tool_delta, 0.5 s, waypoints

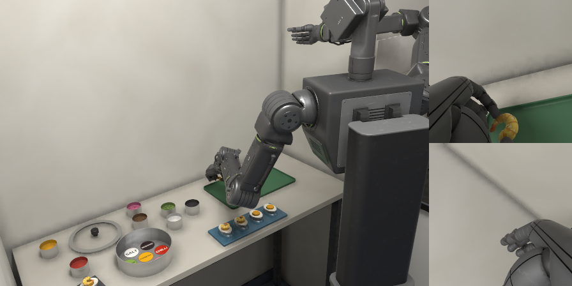R 274 216 1468, -94 2 33, 33 25 91, 81, tips 13 -10 103, 18 89 104, 3 90 105, -11 90 102, -24 88 86. L -29 819 1461, 16 95 26, 84 0 -55, 14, tips 14 -20 91, 15 -57 92, 5 -37 55, -8 -34 50, -18 -33 45. Base. Camera 871, -2 40 91, 100 6 0

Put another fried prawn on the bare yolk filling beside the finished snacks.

R500500500500500500500 L487545471484500548486t500498499i501505498m500500499r500500500l500500500 B500500500
